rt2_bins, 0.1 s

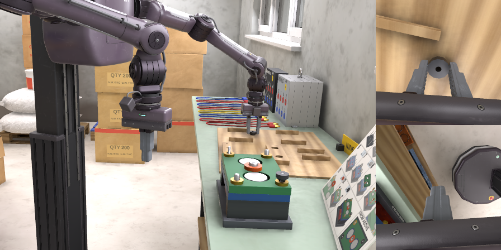R 370 -299 167, 0 0 -100, -100 0 0, 0. L 485 549 29, -1 0 -100, 92 39 0, 30. Base. Camera 756 -1139 491, -31 92 -26, 94 33 3

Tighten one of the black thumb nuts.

0 128 128 128 128 128 128 254 128 125 143 128 128 129 207 128 128 128
